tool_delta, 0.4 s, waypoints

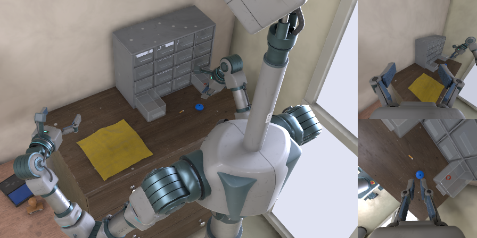R 177 1251 1286, -34 91 22, 10 -20 97, 14. L -302 1006 921, 22 7 97, 98 1 -22, 96. Base. Camera 1376, 4 74 67, 100 -5 0

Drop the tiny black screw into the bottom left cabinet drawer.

R504450503517492453500 L500500501 B500500500
